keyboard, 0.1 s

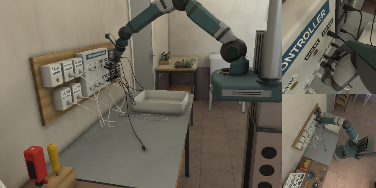R -215 226 1325, -60 71 -38, 9 53 84, 2, tips 17 34 107, 19 56 109, 6 45 63. Base. Camera 566, -2 28 96, 100 5 0

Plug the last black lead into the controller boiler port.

> x2 thumb 1 -2 1 index 0 2 1
